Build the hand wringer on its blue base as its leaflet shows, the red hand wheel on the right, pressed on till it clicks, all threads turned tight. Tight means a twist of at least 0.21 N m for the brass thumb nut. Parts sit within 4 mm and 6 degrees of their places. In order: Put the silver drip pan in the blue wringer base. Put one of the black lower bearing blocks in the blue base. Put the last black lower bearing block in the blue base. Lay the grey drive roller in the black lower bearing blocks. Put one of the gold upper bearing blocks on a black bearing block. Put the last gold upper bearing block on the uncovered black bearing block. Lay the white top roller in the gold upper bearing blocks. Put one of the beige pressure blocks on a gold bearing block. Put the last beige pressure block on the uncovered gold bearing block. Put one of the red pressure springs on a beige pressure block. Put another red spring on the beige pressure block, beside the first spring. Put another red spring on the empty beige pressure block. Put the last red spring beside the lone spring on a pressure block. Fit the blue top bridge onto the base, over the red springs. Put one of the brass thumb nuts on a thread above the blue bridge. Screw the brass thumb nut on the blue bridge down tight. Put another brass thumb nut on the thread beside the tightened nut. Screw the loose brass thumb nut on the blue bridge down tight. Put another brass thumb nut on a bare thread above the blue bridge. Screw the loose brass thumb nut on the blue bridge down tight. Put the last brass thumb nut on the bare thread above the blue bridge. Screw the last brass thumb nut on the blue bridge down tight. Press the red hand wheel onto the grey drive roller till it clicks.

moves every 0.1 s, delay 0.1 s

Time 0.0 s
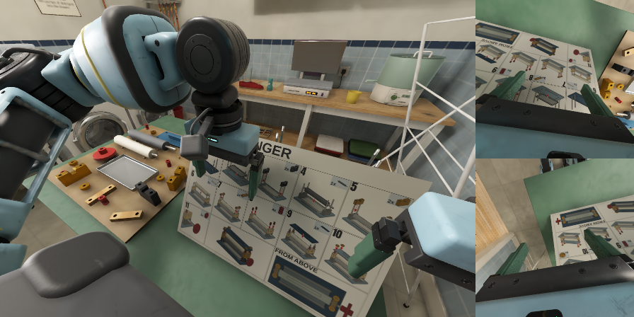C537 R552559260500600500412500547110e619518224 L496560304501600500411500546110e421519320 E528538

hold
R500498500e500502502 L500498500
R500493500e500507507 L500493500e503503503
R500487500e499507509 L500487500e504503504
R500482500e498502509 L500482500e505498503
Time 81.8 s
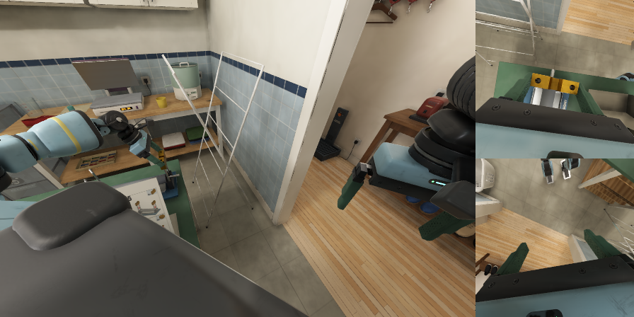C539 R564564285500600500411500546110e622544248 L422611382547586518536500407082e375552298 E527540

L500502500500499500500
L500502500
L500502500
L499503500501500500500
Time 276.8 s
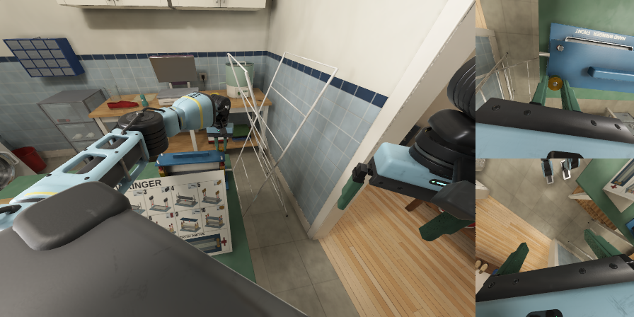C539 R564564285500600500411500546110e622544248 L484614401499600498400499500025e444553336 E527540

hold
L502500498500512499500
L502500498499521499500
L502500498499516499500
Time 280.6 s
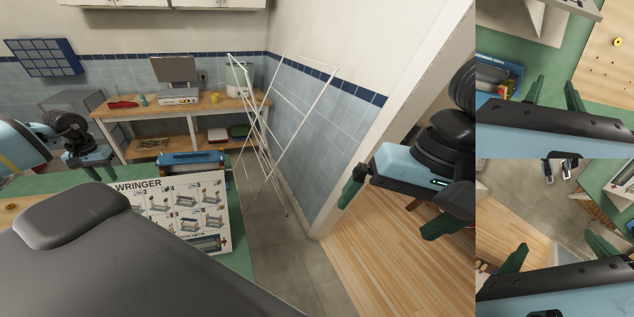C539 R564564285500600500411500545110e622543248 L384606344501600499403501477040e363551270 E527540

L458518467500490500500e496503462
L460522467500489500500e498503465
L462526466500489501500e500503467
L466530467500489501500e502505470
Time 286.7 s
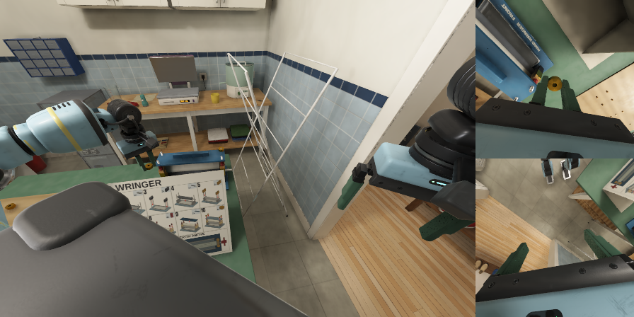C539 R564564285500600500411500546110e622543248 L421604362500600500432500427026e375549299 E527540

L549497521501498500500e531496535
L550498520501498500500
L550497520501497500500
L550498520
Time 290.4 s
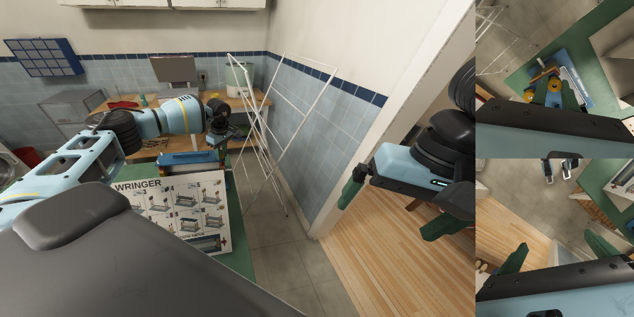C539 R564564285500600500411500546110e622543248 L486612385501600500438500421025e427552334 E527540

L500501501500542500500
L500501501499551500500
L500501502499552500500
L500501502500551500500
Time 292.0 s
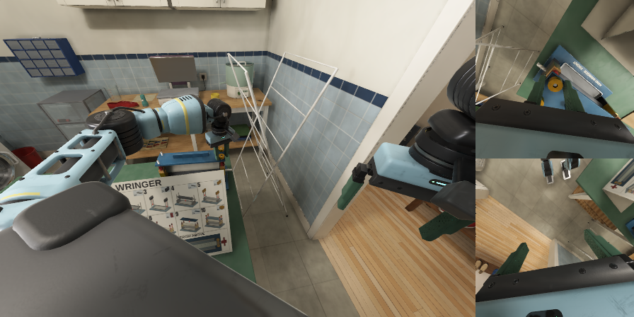C539 R564564285500600500411500546110e622544248 L486612385501600500421500438035e427551335 E527540

L500500500501448500500
L500500500501448501500e501497500
L500500500500448501500
L501499500501448500500
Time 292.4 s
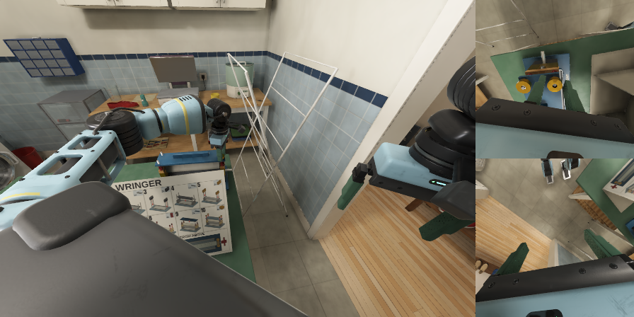C539 R564564285500600500411500546110e622544248 L486612385500600499487500401035e428551335 E527540

L500501500501448500500
L500500500501447500500
L500500500500447500500
L500500500500448500500
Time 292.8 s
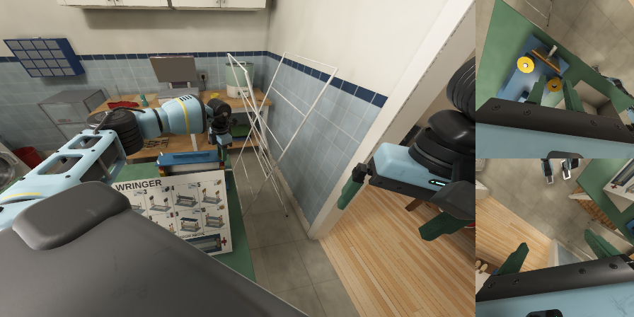C539 R564565285500600500411500546110e622544248 L486612385501600500561499421035e428552335 E527540

L500500500500448500500e500497501
L500500500501448501500
L500500500501447501500
L500500500501447500500
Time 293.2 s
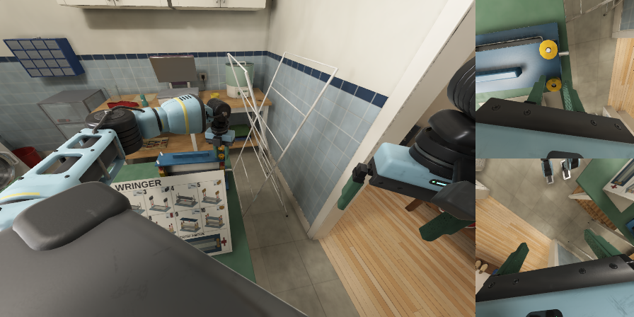C539 R564564285500600500411500546110e622544248 L486612385501600499599499485035e427551335 E527540

L500500500500448500500
L500500500500448500500
L500500500500448500500
L500500500501448500500
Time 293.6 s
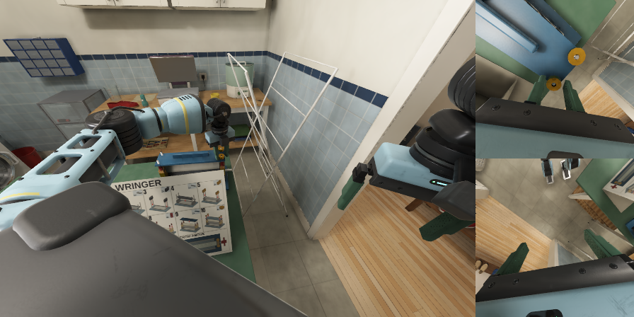C539 R564564285500600500411500546110e622543248 L486612385501600499581499559035e427551335 E527540

L500500500501448501500e501497500
L500500500500448501500
L500500500500455500484
L500501500500491500500
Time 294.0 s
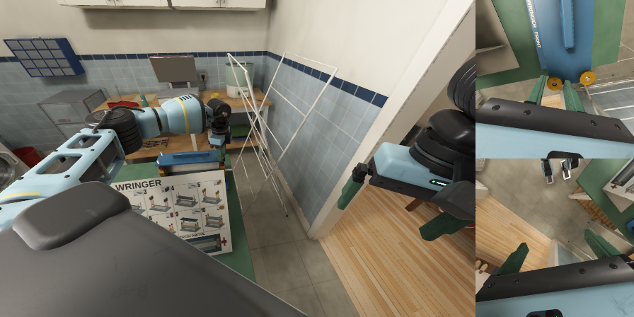C539 R564564285500600500411500545110e622543248 L486612385501600500516500599035e427551335 E527540

L500500500500529500500
L500500501500548500500
L500500501499553499500
L500500501499553499500
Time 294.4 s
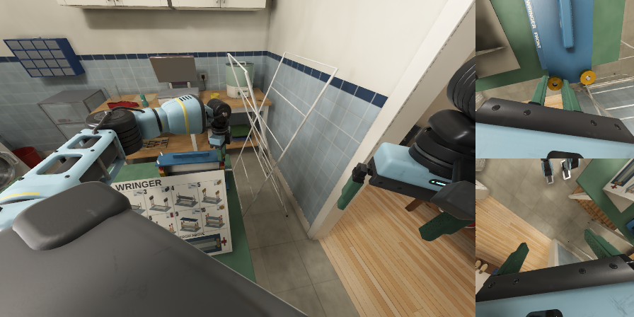C539 R564564285500600500411500546110e622544248 L486612385501600500537500593027e427551335 E527540

L500500501500553500490
L500500502500552500500e501497501
L501500502500553500500
L501500502500553500500
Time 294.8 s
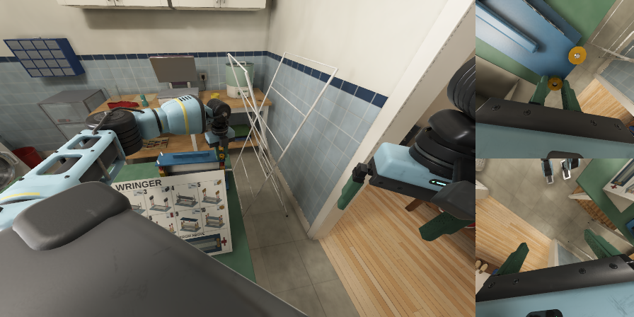C539 R564564285500600500411500546110e622544248 L486612385501600499592499540027e427551335 E527540

L501500502500553499500
L502500502500553499500
L502500502500552499500
L502500502500553499500
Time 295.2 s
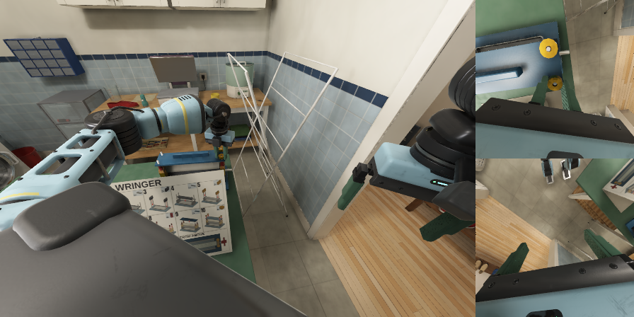C539 R564564285500600500411500546110e622543248 L486612385500600499589499455027e427551335 E527540

L503500502499553499500
L503500502499553499500
L503500501499553499500e501497500
L503500501499553498500
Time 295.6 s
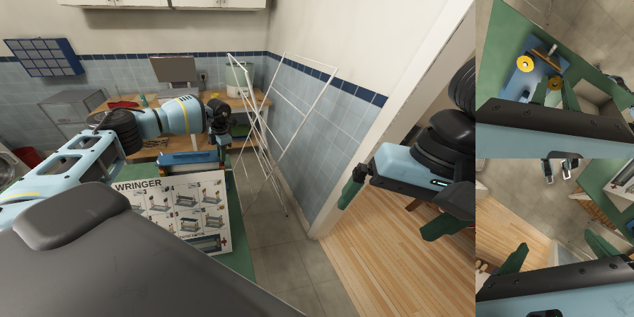C539 R564564285500600500411500546110e623543248 L485612385500600499542499409027e428552335 E527540

L503500501499552498500
L503500500499553499500
L503500500499553499500
L503500500499553499500
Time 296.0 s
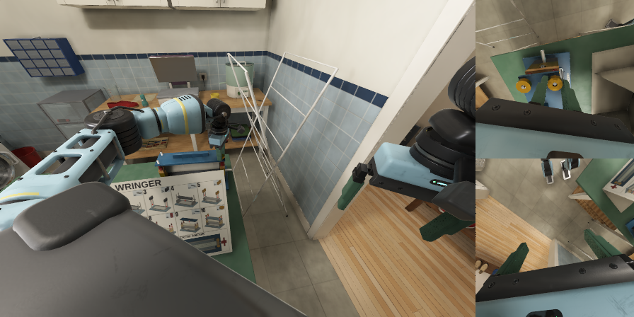C539 R564564285500600500411500546110e622543248 L485612385500600500466500406027e427551334 E527540

L503500500499553500500
L503500499499553500500
L503500499498553500500
L502500499498553500500
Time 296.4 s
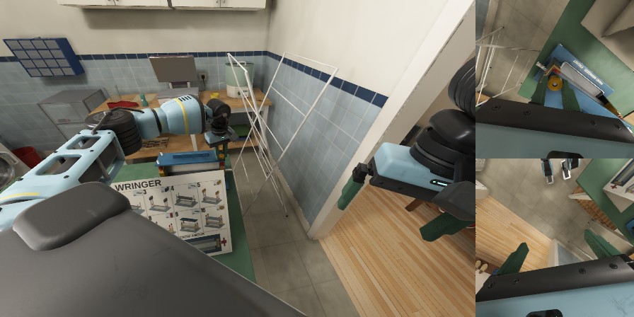C539 R564564285500600500411500546110e622543248 L486612385500600501410501457027e427551334 E527540

L502500499499553500500e502497500
L502500499499553500500
L502500499499545500510
L501500499499509500508
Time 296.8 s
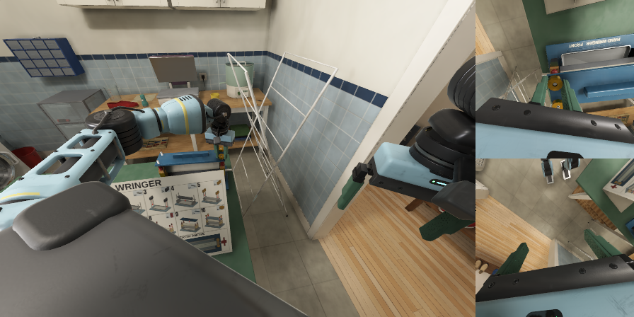C539 R564564285500600500411500545110e622543248 L486613386501600500406500533027e427551335 E527540

L501500499500471500500
L500500500501452500500
L500500500501448500500
L500500500500447500500
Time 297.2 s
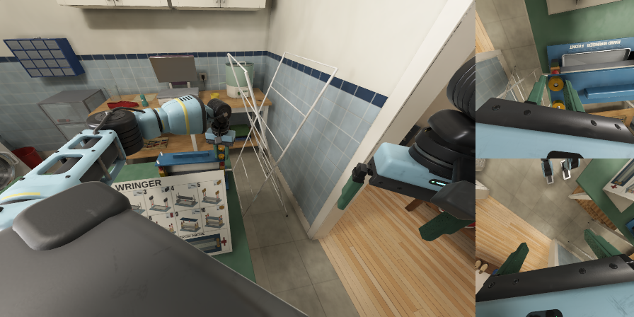C539 R564564285500600500411500546110e622544248 L486612385501600500400501502035e427552335 E527540

L500500500500447500500
L500500500500448500500e500497500
L500500500501448500500
L500500500501448500500
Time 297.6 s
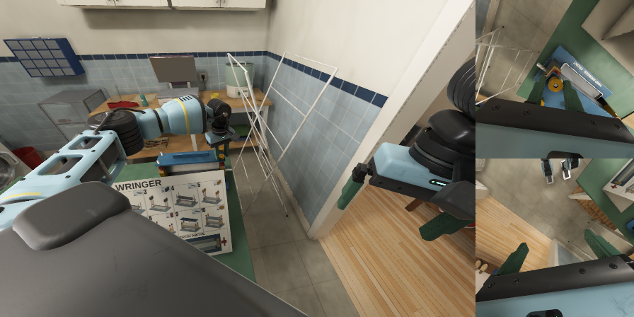C539 R564564285500600500411500546110e622544248 L486613385501600499422500438035e428551335 E527540

L500500500500448500500
L500500500500447501500
L500500500500448501500
L500500500501448500500
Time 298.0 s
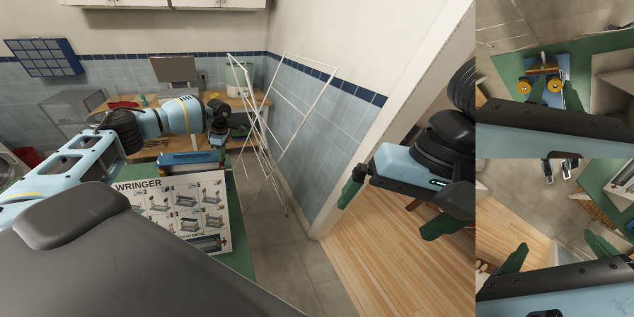C539 R564564285500600500411500546110e622544248 L486612385501600499487499401035e428551335 E527540

L500500500501447500500
L500500500501447500500e500497500
L500500500500451500500
L500499500500470500500
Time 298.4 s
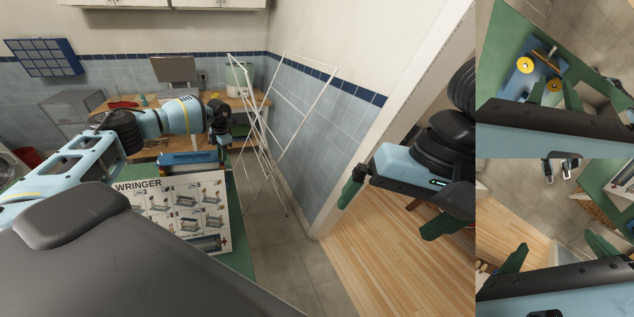C539 R564564285500600500411500546110e622544248 L486613385501600499561499421035e428551335 E527540

L500501499500489501500
hold
hold
L500499500500479500500
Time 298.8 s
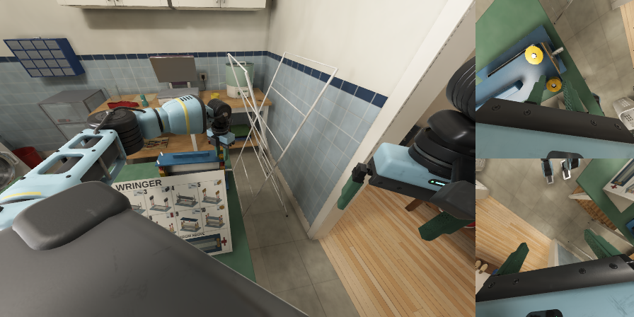C539 R564565285500600500411500546110e622544248 L486613385501600499580499440035e428551335 E527540

L500500500501457500500
L500500500501448500500
L500500500500448500500
L500500500500448500500
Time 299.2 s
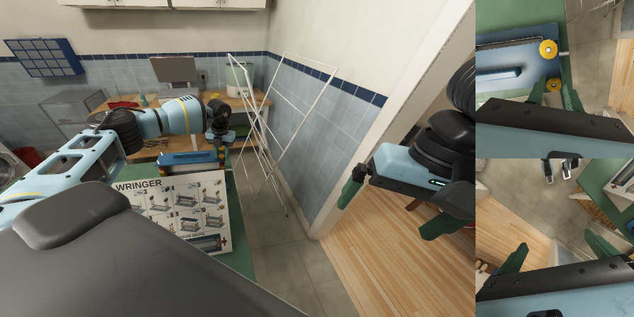C539 R564565285500600500411500546110e622544248 L486613385501600500599499486035e428552335 E527540

L500500500501448500500
L500500500501448500500e500497501
L500500500500448500500
L500500500500447500500
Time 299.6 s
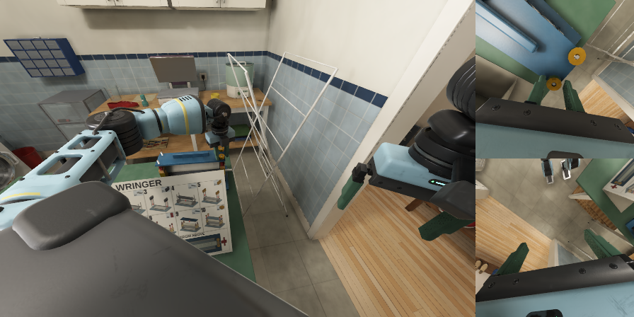C539 R564565285500600500411500546110e622544248 L486613385501600500581499559035e427551335 E527540

L500500500500448501500
L500500500500448501500
L500500500501455500484
L500500500500490500500
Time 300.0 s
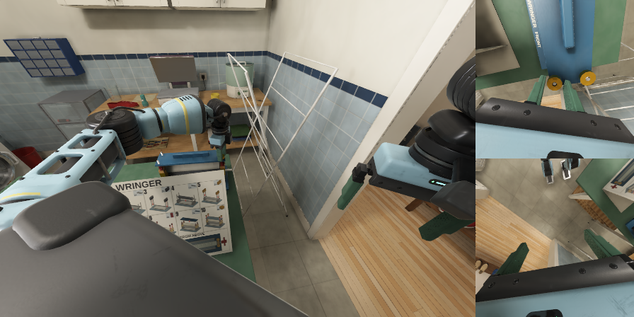C539 R564564285500600500411500546110e622544248 L486612385501600500516500599035e428551335 E527540

L500500500499529500500
L500500501499549500500
L500500501500553499500e500497501
L500500501500553499500
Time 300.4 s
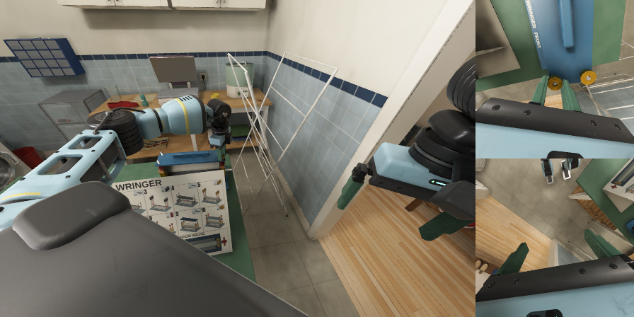C539 R564564285500600500411500546110e622544248 L486613385501600499538500593026e428552335 E527540

L500500501500552500490
L500500502500552500500
L501500502500553500500
L501500502500553500500
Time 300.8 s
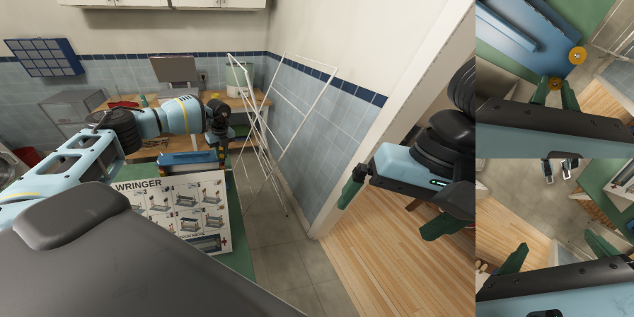C539 R564564285500600500411500546110e622544248 L486612385501600499595499531025e427551335 E527540

L501500502499553499500
L502500502499553499500
L502500502500552499500
L502500502500553499500
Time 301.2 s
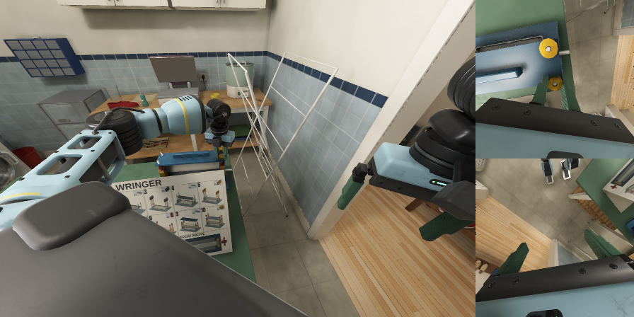C539 R564564285500600500411500546110e622544248 L486612385501600499593499464025e427552335 E527540

L503500502500553499500
L503500502499552499500e502497500
L503500501499553499500
L503500501499553499500
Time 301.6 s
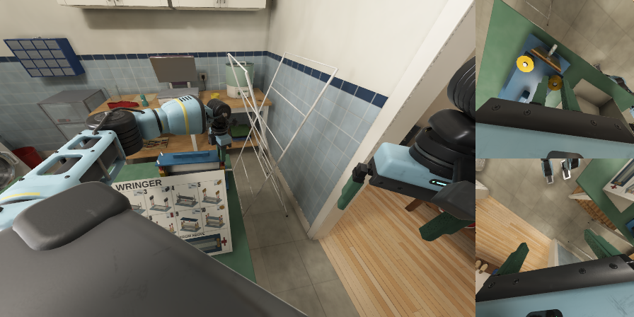C539 R564564285500600500411500546110e623544248 L486613385500600500542500409025e428551335 E527540

L503500501499553499500
L503500500499552499500
L503500500498553499500
L503500500498553499500
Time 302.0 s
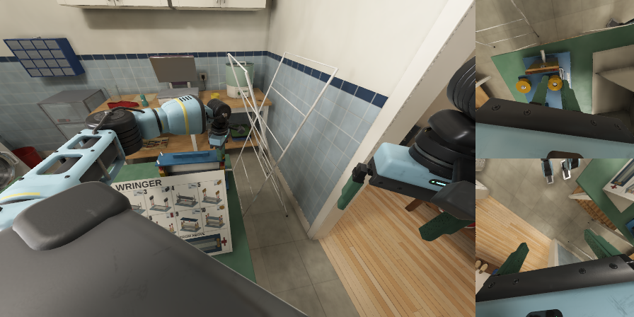C539 R564564285500600500411500546110e623544248 L486613385500600501466501406025e427551335 E527540

L503500499498553499500
L503500499499553500500
L503500499499553500500
L503500499498552500500
